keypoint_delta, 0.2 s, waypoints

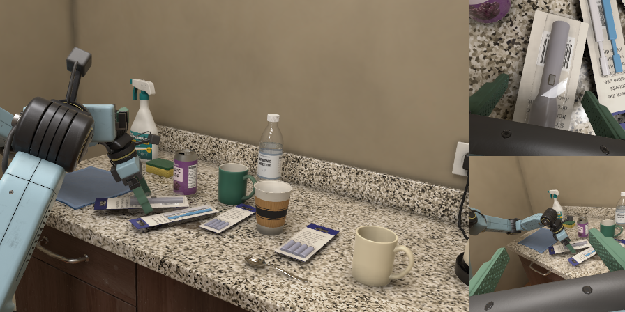R -224 161 735, -14 10 98, 99 -3 14, 110. L -200 465 1155, 41 91 8, 19 0 -98, 101. Camera 492, 1 28 96, 100 -5 0

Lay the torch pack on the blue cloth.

L503508501502500500502500500
